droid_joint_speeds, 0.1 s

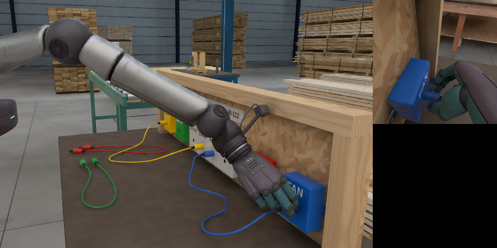R joints 18 80 18 41 103 -32 -56, 843 -217 84, 53 12 -84, 24 -97 1, 18, tips 12 30 124, 22 60 125, 5 64 126, -10 43 56, -22 42 51. Torso joints 766. Base. Camera 602 -849 412, 5 97 -23, 100 -5 0

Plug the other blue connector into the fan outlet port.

[0.00, -0.08, -0.02, 0.11, -0.03, 0.00, 0.07, 0.62, 0.012, -0.017, -0.001, 0.002, 0.011, -0.001, 0.000, 0.000, 0.000, 0.000, 0.010, 0.020, -0.005, 0.005, 0.024, 0.000, 0.000, 0.000, 0.00]
